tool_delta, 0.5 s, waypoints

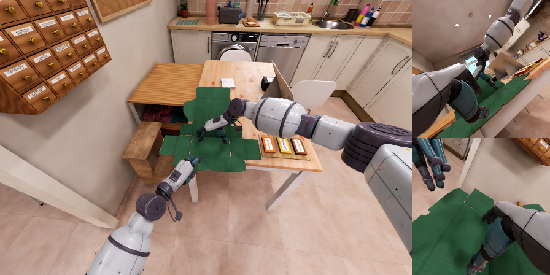R 35 643 561, -1 100 1, -99 -1 15, 119, tips 22 -14 152, 30 130 154, 5 130 154. L -46 618 375, 40 66 63, -35 75 -56, 23, tips 21 -28 153, 22 -88 155, 9 -54 93. Base. Head 4 48. Camera 1424, 0 74 67, 100 0 0

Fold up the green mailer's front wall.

R493501504500501500500t500500500i500500501m500500500 L517503506502496497501t500500500i500500500m500500500 B500500500 E500500
